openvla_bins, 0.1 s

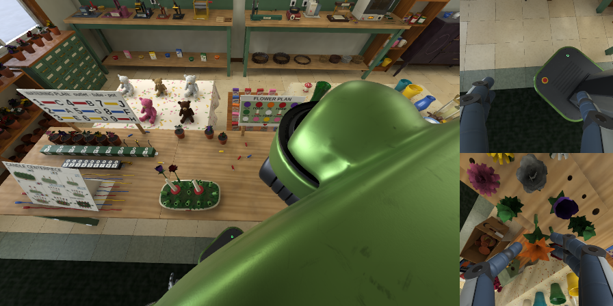R 606 52 881, 10 43 90, -71 -60 37, 45, tips 0 -31 145, 12 30 147, -12 31 147. L -254 712 856, 5 9 100, 98 16 -6, 126, tips 0 75 145, 12 -74 147, -12 -74 147. Base. Head -42 57. Camera 1810, 1 -53 -85

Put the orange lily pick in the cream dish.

125 120 113 126 128 124 60 128 128 128 128 128 128 128 128 128 128 128 128 128 128 128 255 128 128 128 128 128 128 128 128 128 128 128 128 128 128
